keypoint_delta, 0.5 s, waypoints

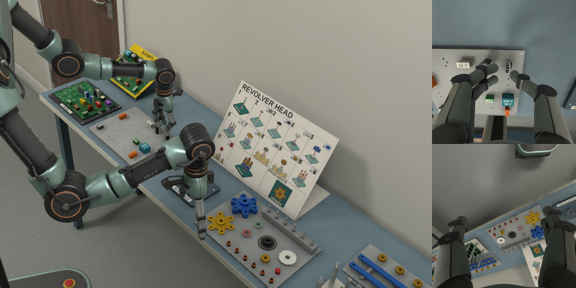R 0 1003 928, 0 100 0, -30 0 95, 126, tips 0 -75 146, 12 74 147, -12 74 147. L -119 1183 1522, 1 100 4, 65 3 -76, 19, tips 0 19 145, 12 -18 147, -12 -17 147. Base. Camera 1245, 4 64 77, 100 -6 0

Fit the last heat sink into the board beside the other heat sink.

R499499501500501499500501499 L507507494506500497497500502t500500500i500500500m500500500 B500500500
